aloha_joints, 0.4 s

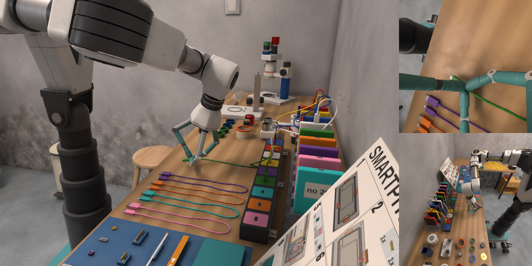R joints 86 29 -107 115 97 -72 96, 383 -8 4, -33 7 -94, 92 -20 -34, 2, tips 0 -7 165, 6 2 167, -8 3 167. Torso joints 376. Base. Camera 611 -766 409, -23 90 -36, 97 25 -1
[1.500, 0.501, -1.863, 2.015, 1.696, -1.255, 1.671, 0.01, 0.000, -0.007, 0.165, 0.006, 0.002, 0.167, -0.008, 0.003, 0.167, 0.376, 0.000, 0.000, 0.000]

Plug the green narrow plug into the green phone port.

[1.541, 0.515, -1.825, 2.046, 1.747, -1.293, 1.683, 0.00, 0.000, -0.005, 0.165, 0.000, 0.000, 0.164, -0.003, 0.001, 0.165, 0.376, 0.000, 0.000, 0.000]
